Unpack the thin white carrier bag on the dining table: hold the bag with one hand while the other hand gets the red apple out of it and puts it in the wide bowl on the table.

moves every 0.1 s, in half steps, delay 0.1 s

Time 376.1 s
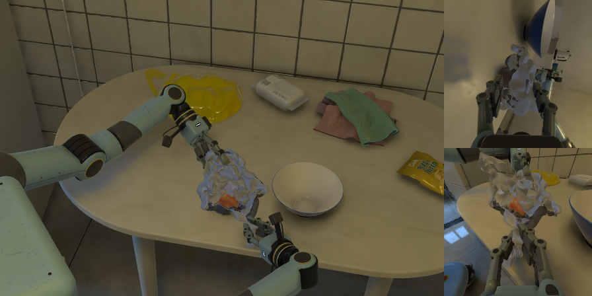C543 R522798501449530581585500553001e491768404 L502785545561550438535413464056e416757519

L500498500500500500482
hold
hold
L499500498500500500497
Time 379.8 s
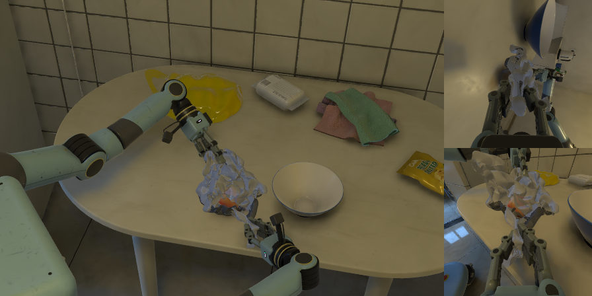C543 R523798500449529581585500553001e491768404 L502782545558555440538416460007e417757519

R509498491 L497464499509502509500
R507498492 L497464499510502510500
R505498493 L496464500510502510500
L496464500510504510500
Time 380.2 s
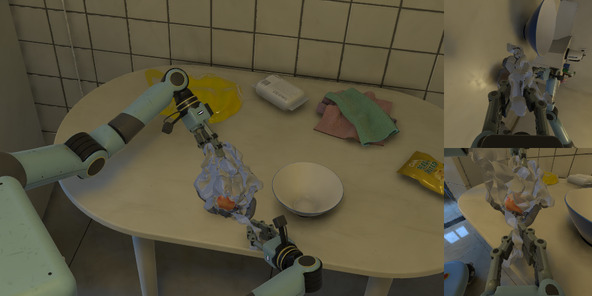C543 R525798498449529581584500553001e492768403 L501775545553563444543423454007e418756519

L495466498510504510500
L496466497509502509500
L496478500
L497490499
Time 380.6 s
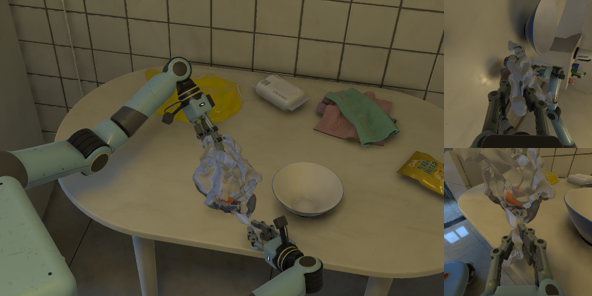C543 R525798498449529581585500553001e493768402 L500769545548570448547429448007e420753520

hold
hold
hold
hold
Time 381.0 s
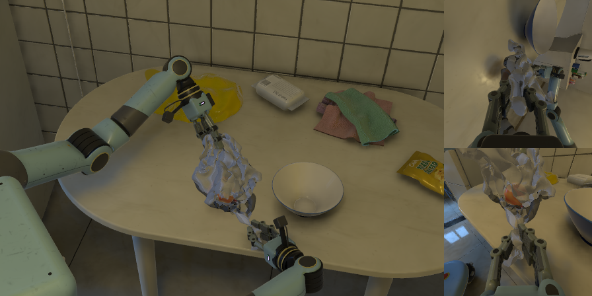C543 R525798498449529581585500553001e493768402 L500768545548570448547429448007e420752520

L498498501
hold
hold
hold
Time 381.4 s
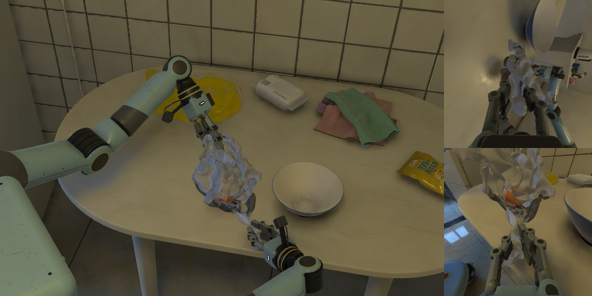C543 R525798498449530581585500553001e493768402 L500768545548570448547429448007e420752520

hold
hold
hold
hold
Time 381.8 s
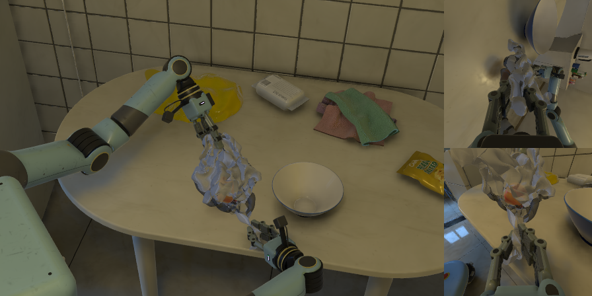C543 R525798498449530581585500553001e493768402 L500768545548570448547429448007e420752520

hold
hold
hold
hold
hold
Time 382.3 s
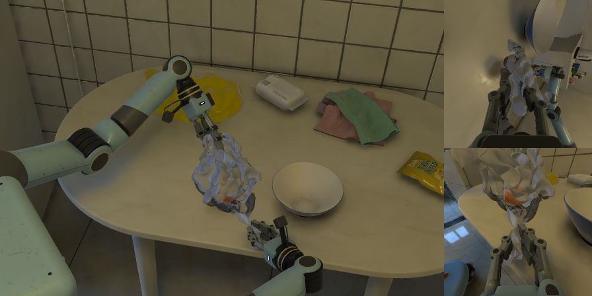C543 R525798498449530581585500553001e493768402 L500768545548570448547429448007e420752520

hold
hold
hold
hold
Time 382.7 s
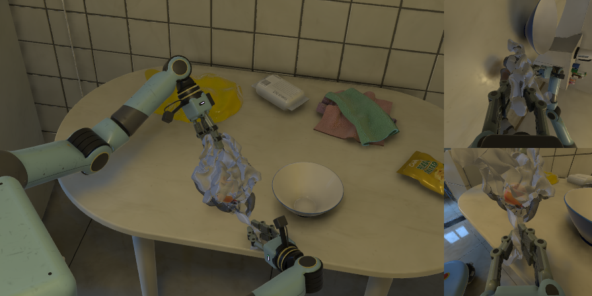C543 R525798498449530581585500553001e493768402 L500768545548570448547429448007e420752520

hold
hold
hold
hold
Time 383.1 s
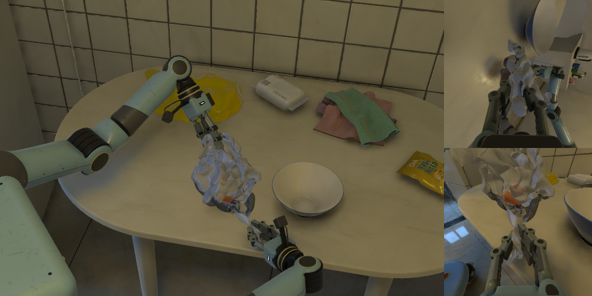C543 R525798498449530581585500553001e493768402 L500768545548570448547429448007e420752520

hold
hold
hold
hold
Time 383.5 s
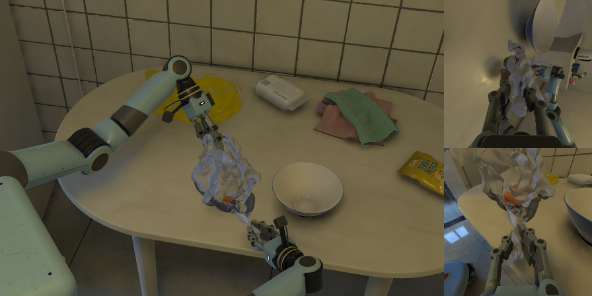C543 R525798498449530581585500553001e493768402 L500768545548570448547429448007e420752520

hold
hold
hold
hold
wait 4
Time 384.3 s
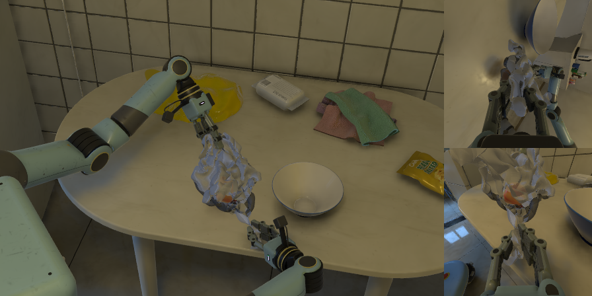C543 R525798498449530581585500553001e493768402 L500768545548570448547429448006e420752520

hold
hold
hold
hold
hold
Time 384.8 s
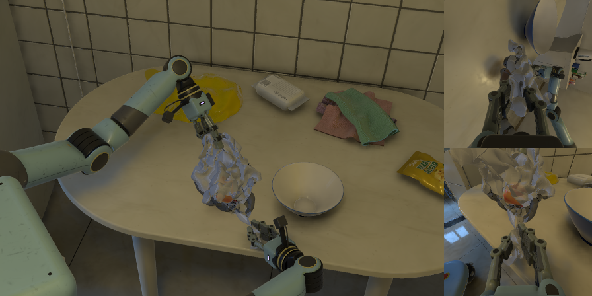C543 R525798498449530581585500553001e493768402 L500768545548570448547429448006e420752520

hold
hold
hold
hold
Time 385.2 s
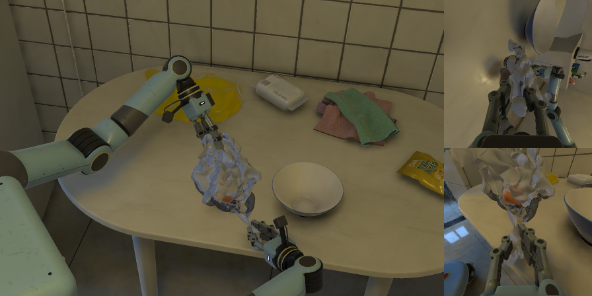C543 R525798498449530581585500553001e493768402 L500768545548570448547429448007e420752520

hold
hold
hold
hold
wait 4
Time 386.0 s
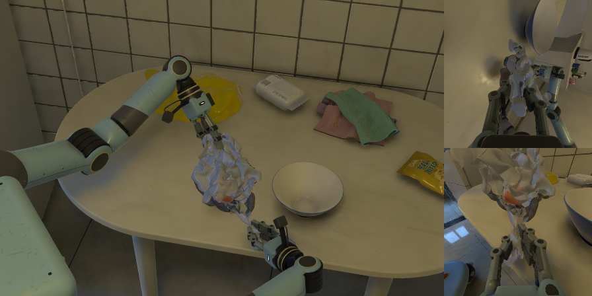C543 R525798498449530581585500553001e493768402 L500768545548570448547429448006e420752520

hold
hold
hold
hold
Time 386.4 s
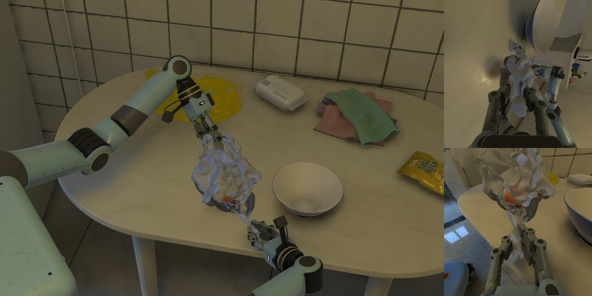C543 R525798498449530581585500553001e493768402 L500768545548570448547429448006e420752520

hold
hold
hold
hold
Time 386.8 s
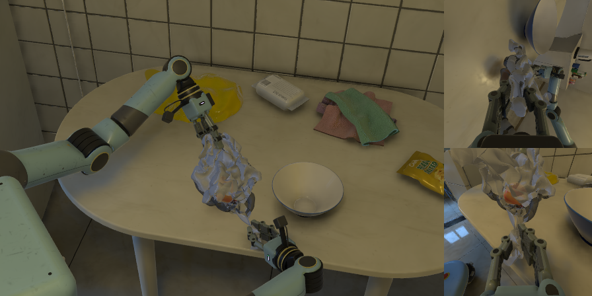C543 R525798498449530581585500553001e493768402 L500768545548570448547429448006e420752520

hold
hold
hold
hold
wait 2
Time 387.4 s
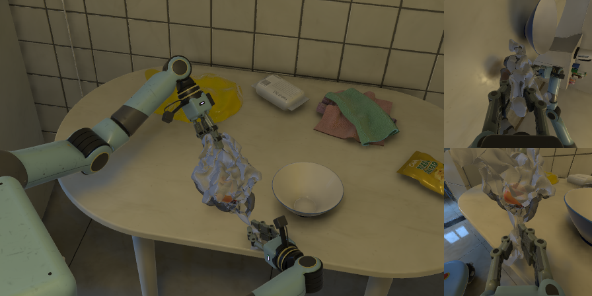C543 R525798498449530581585500553001e493768402 L500768545548570448547429448006e420752520

hold
hold
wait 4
R502492495 L497512502496500497500
R503484494 L494526506492500493500
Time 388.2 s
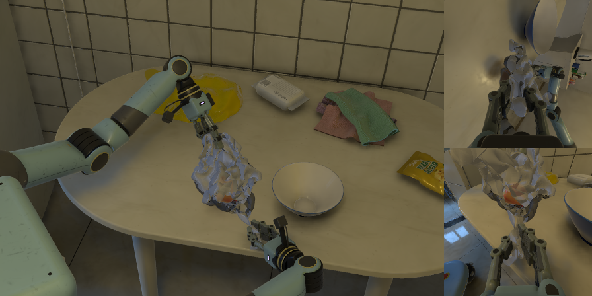C543 R525798498449530581585500553001e493768402 L500768545548570448547429448006e420752520

R505480493 L493534508488498491500
R504480495 L493534508488498491500
R503480494 L492534507490498490500
R503478494 L493534508490498490500
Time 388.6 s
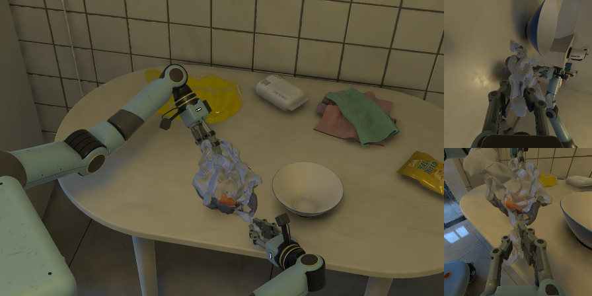C543 R526795497449530581585500553001e492769402 L499776547553563443543422454006e418754520

R503480494 L493534508490496490500
R506480494 L493532508490498490500
L493534508490498490500
R501492497 L493530508491498491500
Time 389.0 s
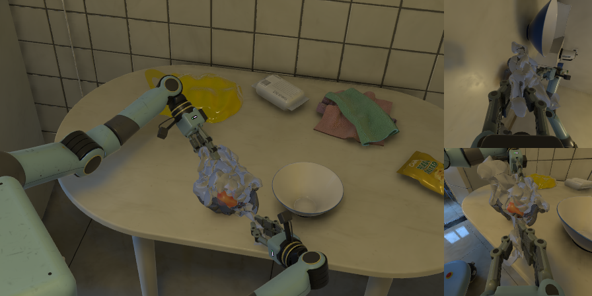C543 R527791496449530581585500553001e493769401 L498783549558554439537416461006e415756521

L496520505494498494500
R499498498 L497506502
hold
hold
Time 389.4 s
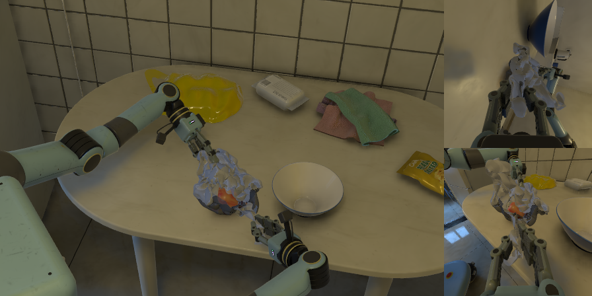C543 R527791496449530581585500553001e493769401 L498787550561549438534413464006e415755522

hold
R503498494 L498498501
R508498489 L497498504
R508498486 L496498505
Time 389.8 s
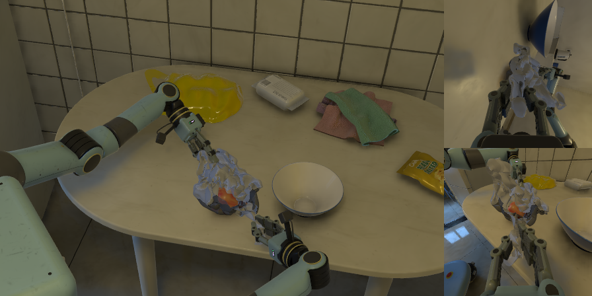C543 R527791495449530581585500553001e493769401 L498787550560550438534413464006e415755522

R508498486 L494498506
hold
hold
hold
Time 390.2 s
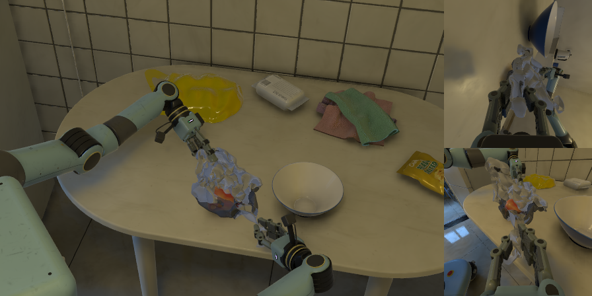C543 R528791493449530581585500553001e494770399 L497787551560550438534413464006e414754522

hold
R503498494 L498498501
R507498487 L497498504
R508498486 L496498505
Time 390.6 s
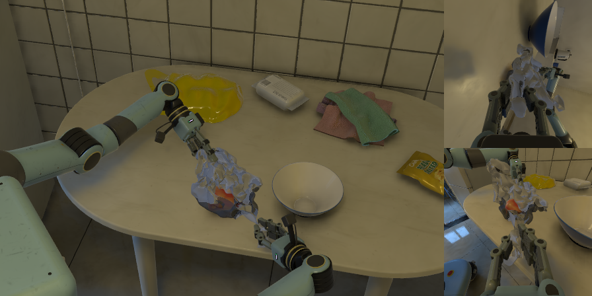C543 R529791493449530581585500553001e494770399 L497787551560550438534413464006e415754522

R507498487 L494498506
R506498490
hold
hold
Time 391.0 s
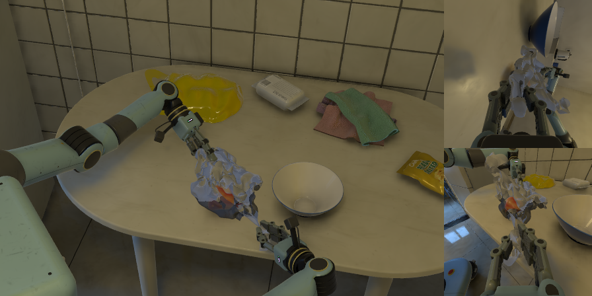C543 R530791491449530581585500553001e494770398 L496787551560549438534413464006e415753523

hold
hold
R505498493 L496498505
R507498487 L494498506
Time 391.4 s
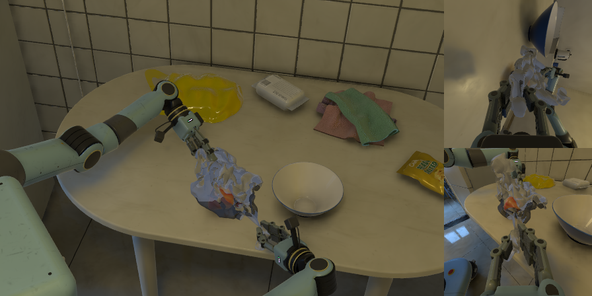C543 R530791491449529581585500553001e494770398 L496787551560549437534413464006e415753523

R509498483 L494496506
R509500483 L494496506
hold
R505498493
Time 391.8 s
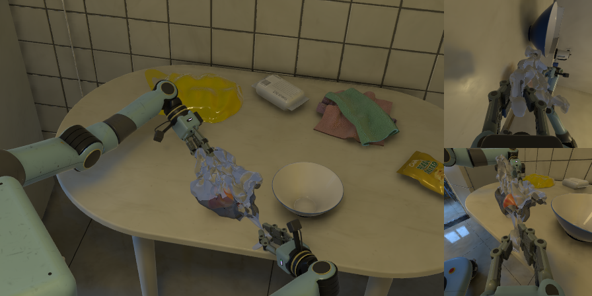C543 R531791489449530581585500553001e495770397 L496787552560549437534413464007e415753523

hold
hold
hold
hold
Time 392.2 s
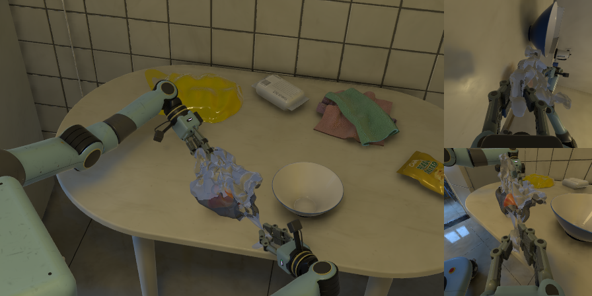C543 R531791489449530581584500554001e495770397 L496787552560549437534413464007e415753523

hold
hold
hold
hold
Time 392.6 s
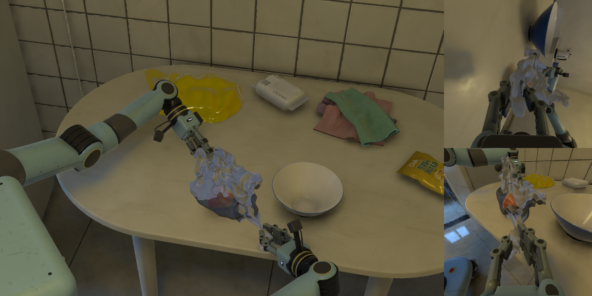C543 R532791489449529581584500554001e495770397 L496787552560549437534413464007e415753523

hold
hold
hold
hold
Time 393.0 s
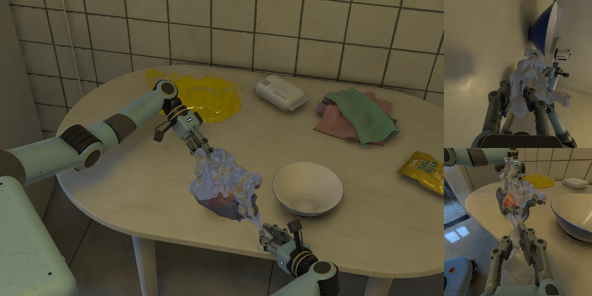C543 R532791489449529581584500554001e495770397 L496787552560549437534413464007e415753523

hold
hold
hold
L496498505
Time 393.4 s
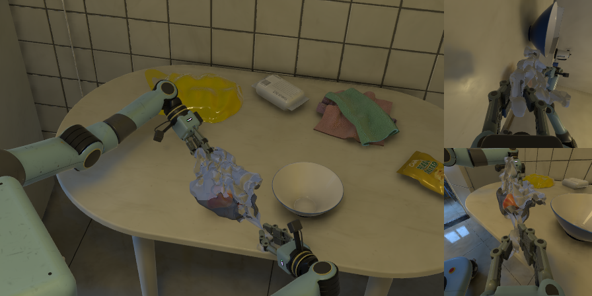C543 R532791489449529581584500554001e495770397 L496787552560549437534413464007e415753523

hold
hold
hold
hold
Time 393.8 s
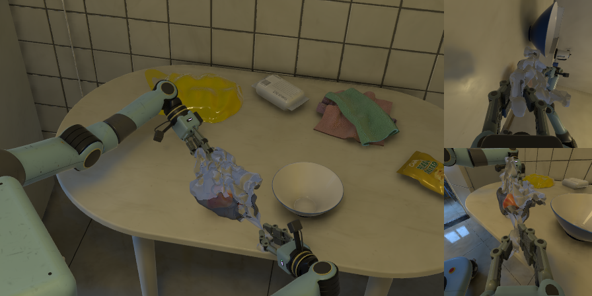C543 R532791489449530581584500554001e495770397 L496787552560549437534413464007e415753523

hold
hold
hold
hold
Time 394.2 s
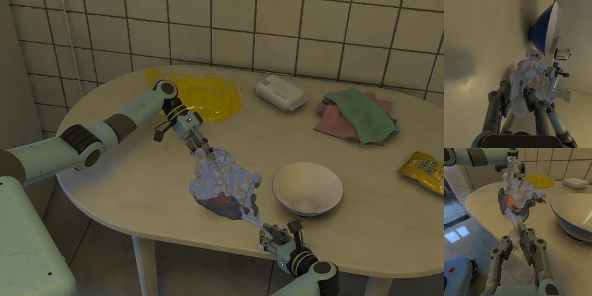C543 R532791489449530581584500554001e495770397 L496787552560549437534413464007e415753523

hold
hold
hold
hold
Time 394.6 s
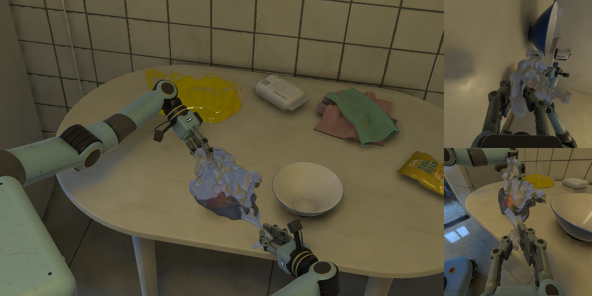C543 R532791489449530581584500554001e495770397 L496787552560549437534413464007e415753523

hold
hold
hold
hold
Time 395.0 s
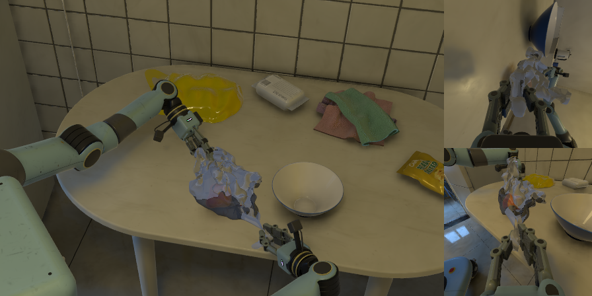C543 R532791489449530581584500554001e495770397 L496787552560549437534413464007e415753523

hold
hold
hold
hold
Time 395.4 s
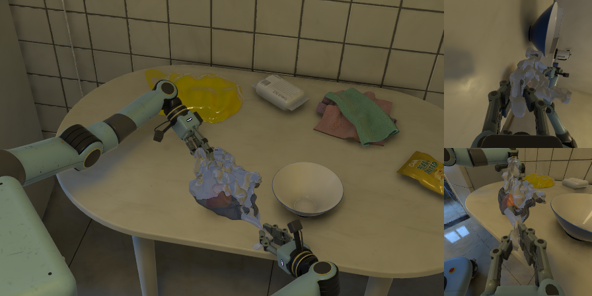C543 R532791489449530581584500554001e495770397 L496787552560549437534413464007e415753523

hold
hold
hold
hold
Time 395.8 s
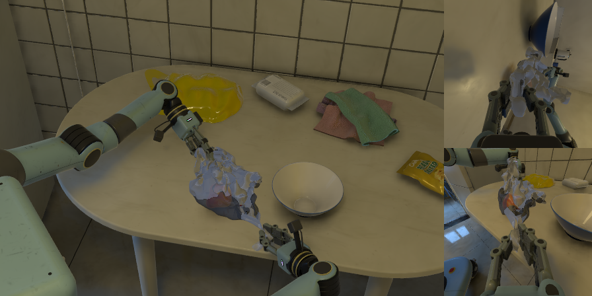C543 R532791489449530581584500554001e495770397 L496787552560549437534413464007e415753523

hold
hold
hold
hold
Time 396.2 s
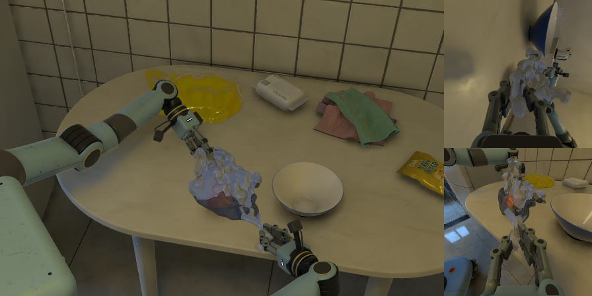C543 R532791489449530581584500554001e495770397 L496787552560549437534413464007e415753523

hold
hold
hold
hold
